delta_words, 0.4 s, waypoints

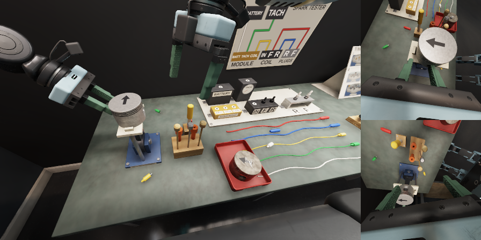R 17 142 261, -20 97 -14, 57 -1 -82, 110. L -211 237 291, 64 76 11, 16 0 -99, 40. Base. Head -9 46. Camera 471, 0 72 69, 100 0 0

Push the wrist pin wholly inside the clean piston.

R right 0 tipaway 0 L left 32 up 12 near 4 tipaway 0 open 40 B500500500 E500500
